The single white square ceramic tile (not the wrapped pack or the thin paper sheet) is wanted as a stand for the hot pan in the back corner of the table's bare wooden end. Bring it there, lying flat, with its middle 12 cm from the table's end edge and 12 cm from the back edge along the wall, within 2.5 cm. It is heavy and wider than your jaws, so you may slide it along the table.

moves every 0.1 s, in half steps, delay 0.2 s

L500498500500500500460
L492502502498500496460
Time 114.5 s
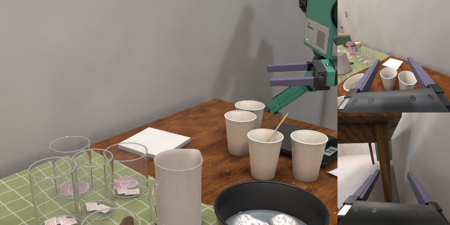C521 R564678634426507433434512574080e646610664 L560578515401507512511489599080e666603555

L478508504494502491460
L456516509488506485460
L437524511483508479460
L427530511481508475500
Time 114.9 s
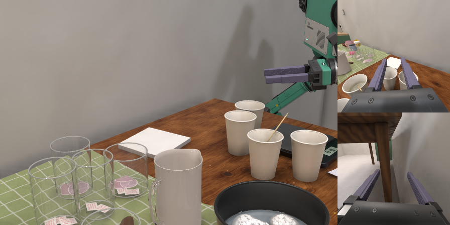C521 R564678634426507433434511574080e646610664 L555580516402513513513493599040e665602549

L423532514480508472500
L423532514478510471500
L425532512478510471500
L425532512478508471500
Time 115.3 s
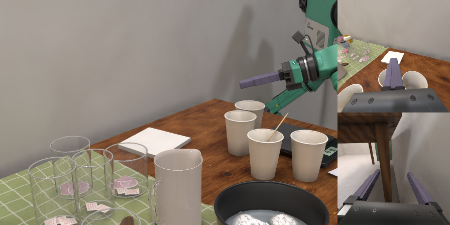C521 R564678634426507433434511574080e646610664 L539587518408534517519504598000e657597528

L425532512478508471500
L426534513478508471500
L426534513478508471500e405432444
L431534509480508472500e403436461
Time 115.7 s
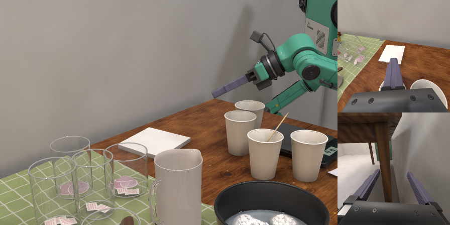C521 R564678634426507433434511574080e646610664 L523594521418555516528514595000e640585511

L437532504481508475500e405456484
R502498501 L440534500481508475500e400488512
L436536505479508474500e390506535
L432538512480508472500
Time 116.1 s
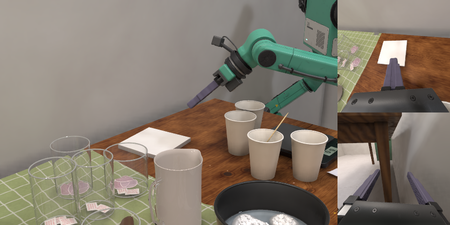C521 R564678634426507433434512574080e646610664 L508602521431572511537521591000e619576507

L433540513480510472500
L438542514481510475500
L443544513483508479500
L452542511487506487500
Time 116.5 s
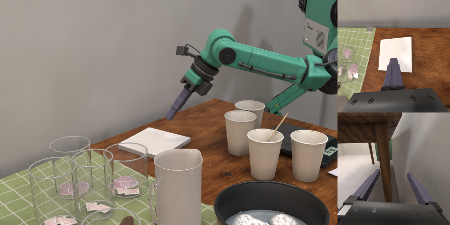C521 R564678634426507433434512574080e646610664 L496610523446584505546525585000e602576515

L466534511
L482524509
L494510506
hold
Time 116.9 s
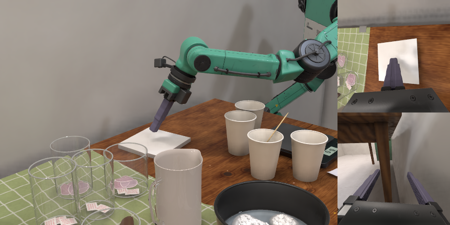C521 R564678634426507433434512574080e646610664 L487619524454589500551527582000e587572527

L501498503500500500500
hold
hold
L503500502
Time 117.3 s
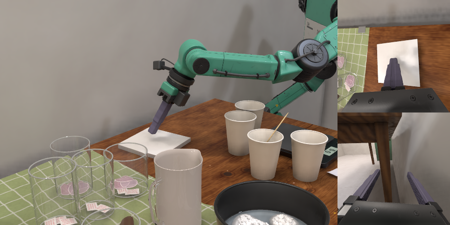C521 R564678634426507433434512574080e646610664 L486620524453588500551527582000e586572527

L506508502
L509516501
L507516500
L504514501
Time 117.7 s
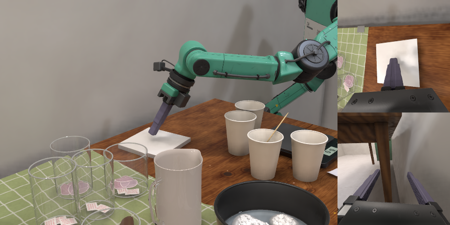C521 R564678634426507433434512574080e646610664 L487622525453588500551527582000e587573527

L502512501
L502512501
L502516501
L502522501
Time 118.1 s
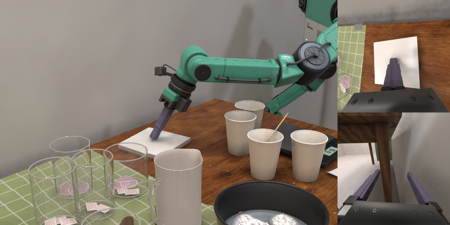C521 R564678634426507433434511574080e646610664 L487624524453588500551527582000e588574527

L502526501
L507528504
L514528514
L528530531500502493500
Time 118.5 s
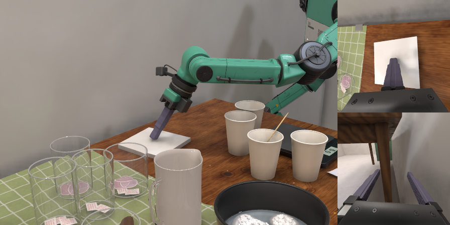C521 R564678635426507433434511574080e646610664 L487624524451587500550528582000e588575527

L545530544500504493500
L556528557500506493500
L565528568498506492500
L573528578499506490500
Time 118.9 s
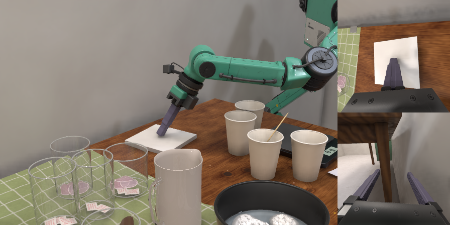C521 R564678635426507433434512574080e646610664 L493624532451587501552528581000e592577524

L575526582501508491500
L574526583501508491500
L574524583499508490500
L576524585501508488500
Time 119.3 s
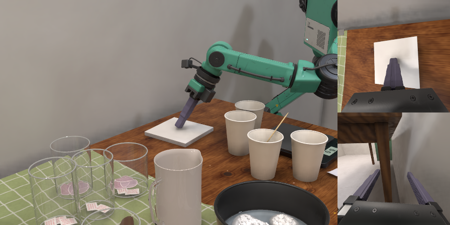C521 R564678634426507433434511574080e646610664 L508624548452588502555528578000e602581518

L574522583502508489500
L575522582501508491500
L575522582501508491500
L574522581501508491500
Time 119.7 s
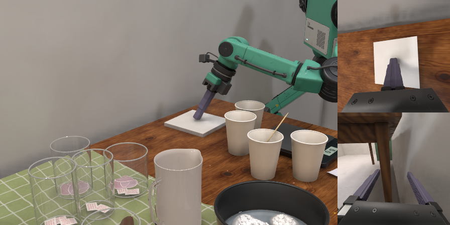C521 R564678634426507433434511574080e646610664 L522624565455589504559527576000e605583518

L568520575501508491500
L559520563501508491500
L543518548500506493500
L530518530
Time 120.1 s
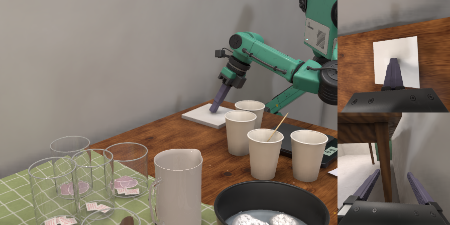C521 R564678634426507433434511574080e646610664 L533624577456590506563526573000e605585519

L518518517
hold
L510518507
hold
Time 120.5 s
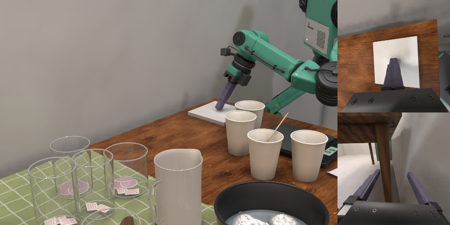C521 R564678634426507433434511574080e646610664 L537624582457590506564525572000e604586521

L510510507
L507490507501502498500
L501462503501500503540
L497424501502500508540
L498400499503500514540
